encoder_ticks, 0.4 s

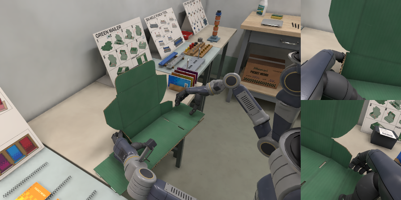R joints 22 1 -4 124 31 -78 0, 449 -187 833, 24 41 -88, 97 -8 22, 62, tips 15 9 124, 21 85 125, 4 85 125, -13 86 122, -28 88 110. L joints 16 9 -8 95 61 -54 -1, 545 90 821, 22 -83 -51, -96 -11 -25, 96, tips 23 14 122, 24 -105 124, 6 -106 125, -10 -40 66, -22 -39 60. Torso joints 474. Base. Camera 211 514 1402, 42 -69 -59, -86 -52 0
2297,2063,2001,3459,2401,1158,2050,62,15,9,124,21,85,125,4,85,125,-13,86,122,-28,88,110,2225,2155,1960,3124,2739,1437,2036,96,23,14,122,24,-105,124,6,-106,125,-10,-40,66,-22,-39,60,474,0,0,2048

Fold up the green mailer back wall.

2260,2154,1972,3401,2356,1157,2120,61,15,9,125,21,84,125,4,85,126,-12,85,122,-28,87,109,2221,2145,1957,3120,2748,1458,2011,89,13,7,123,25,-104,125,6,-105,125,-10,-40,66,-20,-40,59,474,0,0,2048
